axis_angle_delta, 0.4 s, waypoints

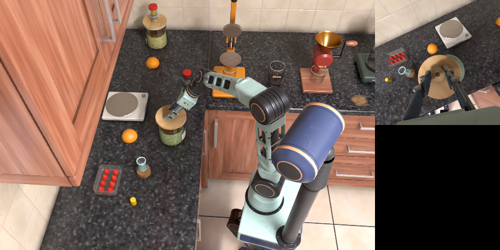R 480 -224 220, 54 2 -84, 3 -100 -1, 39. Base. Camera 66 735 1445, 21 -58 -78, -96 -29 -4

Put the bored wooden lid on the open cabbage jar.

position: 1.5 -2.6 -1.2; gripper: 0.1
base: 0.0 0.0 0.0
